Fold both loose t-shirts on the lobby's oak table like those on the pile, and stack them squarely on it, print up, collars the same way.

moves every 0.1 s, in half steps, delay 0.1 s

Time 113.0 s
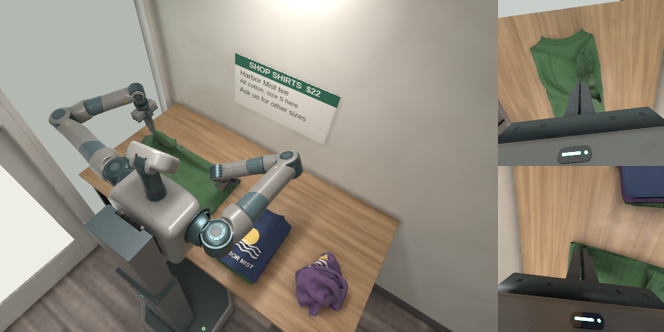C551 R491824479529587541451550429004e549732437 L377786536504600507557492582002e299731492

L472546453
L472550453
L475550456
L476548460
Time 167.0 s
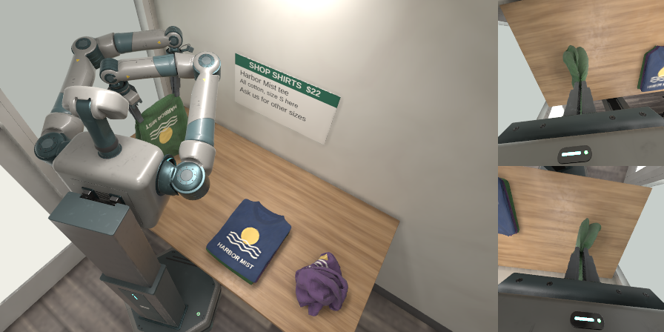C551 R388719485510599514419500558008e466654483 L420719530490598486581500442005e346659514

B463473479
B458470476
B453467474
B449464472
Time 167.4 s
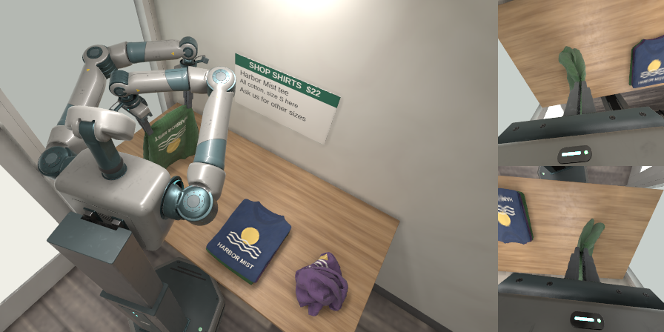C551 R404719464510599513423499564008e479654461 L439719506489598487577500436005e362659499

B446462470
B444460468
B443459467
B442459467
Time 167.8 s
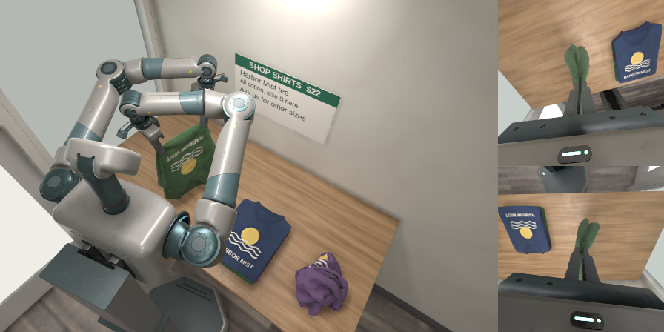C551 R421719436512599512429500571008e495654427 L460719475488598488571500429005e382659476

B443460468
B445461469
B448463470
L498498501499500498500 B451466472
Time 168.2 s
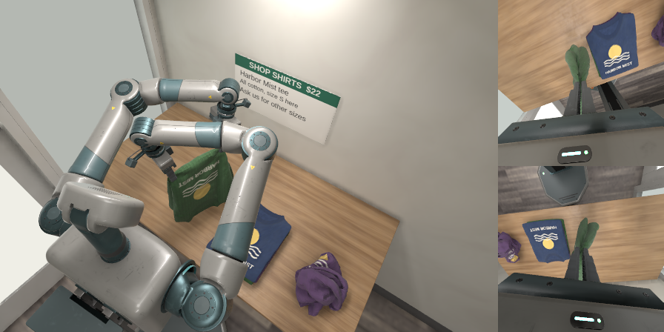C551 R437719405513599511436499577008e510654389 L480719440486598489564500423005e402659448

B455468475
B460471478
B466476481
B473481484
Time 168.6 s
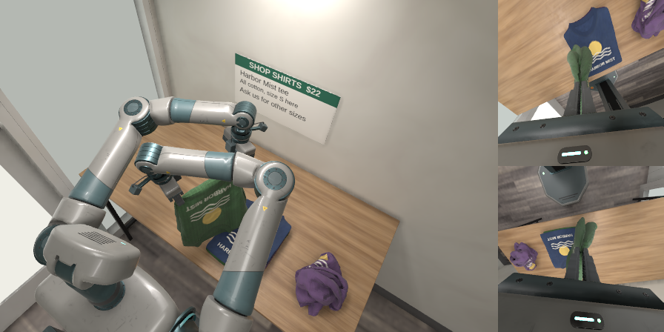C551 R447719380513599510442499582008e519654358 L492719412486599490558500418005e415660425

B480485488
B487490493
B494496497
L496500501
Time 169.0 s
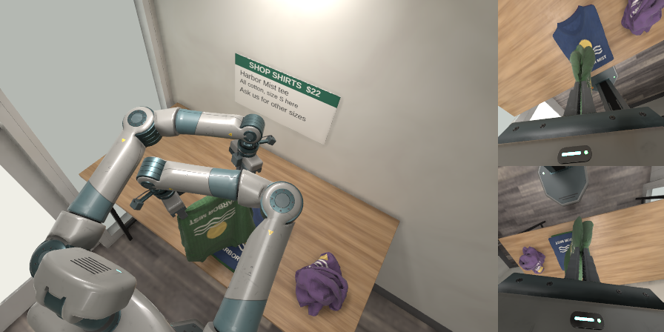C551 R451719370514599510445499583008e522654342 L496719401486599491555500417005e421660414

hold
hold
hold
hold
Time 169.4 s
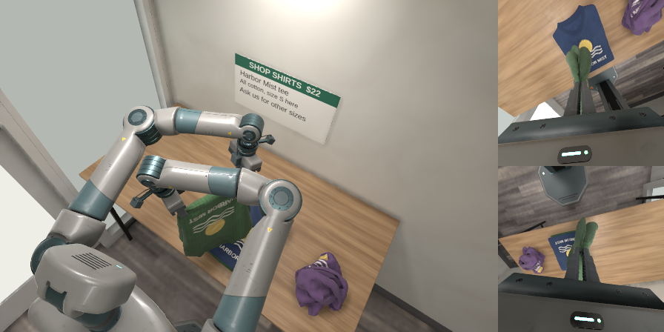C551 R450719371514599510445500583008e522654342 L496719402486599490555499417005e421660414

hold
hold
hold
hold
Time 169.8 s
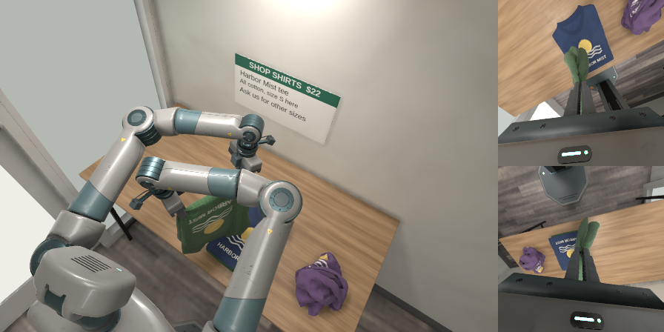C551 R450719370514599510445499583008e522654342 L496719401486599490555500417005e421660414

hold
hold
hold
R500498496
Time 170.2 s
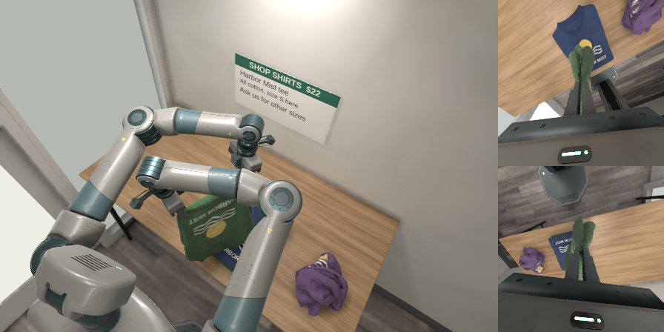C551 R450719371514599510445500583008e522654342 L496719401486599490555500417005e421660414

hold
hold
hold
hold
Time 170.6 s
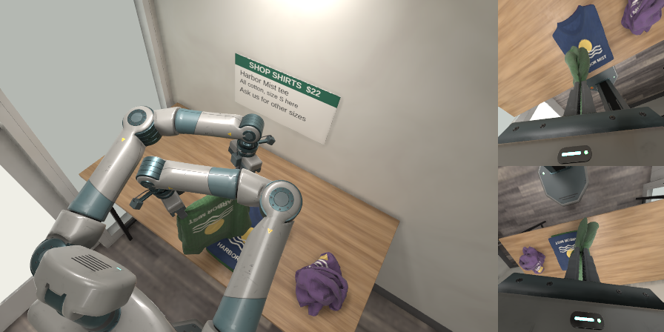C551 R450719371514599510445500583008e522654342 L496719401486599490555500417005e421660414

hold
hold
hold
hold
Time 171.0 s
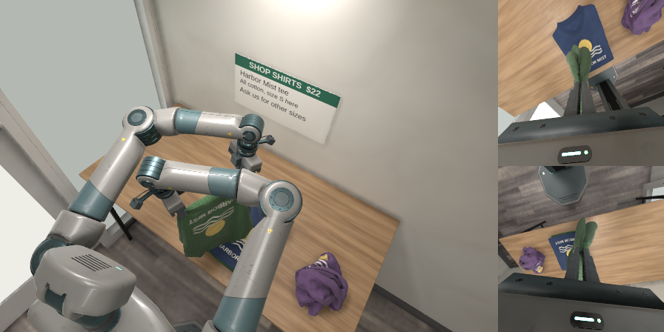C551 R450719371514599510445500583008e522654342 L496719401486599490555500417005e421660414

hold
hold
hold
hold
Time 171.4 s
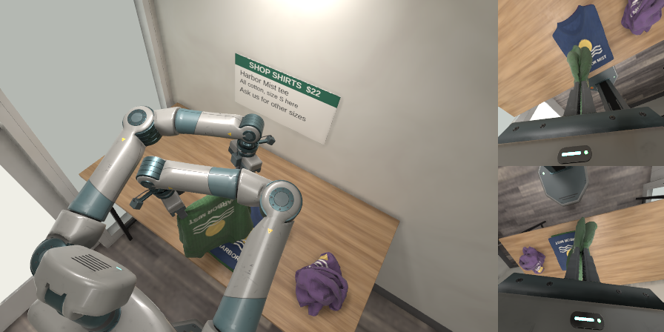C551 R450719371514599510445500583008e522654342 L496719401486599490555500417005e421660414

hold
hold
hold
hold
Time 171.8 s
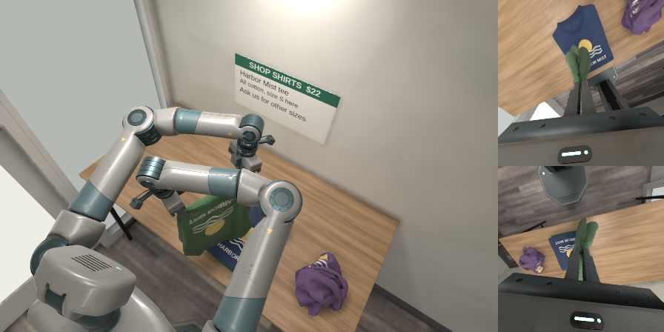C551 R450719371514599510445500583008e522654342 L496719401486599490555500417005e421660414

hold
hold
hold
hold
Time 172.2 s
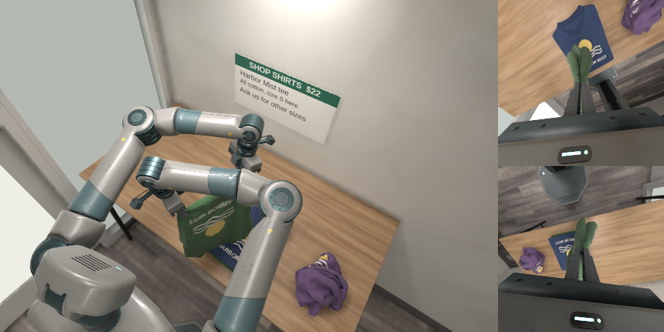C551 R450719371514599510445500583008e522654342 L496719401486599490555500417005e421660414

hold
hold
hold
hold
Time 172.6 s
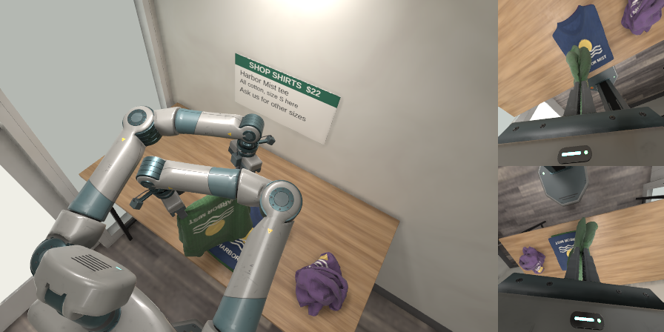C551 R450719371514599510445500583008e522654342 L496719401486599490555500417005e421660414

hold
R503498497500498500500 L502498499500498500500
R507498495499496498500 L503498501500496500500
R515496494499492498500 L505498509500492500500
R523496493499488498500 L508498514500488500500
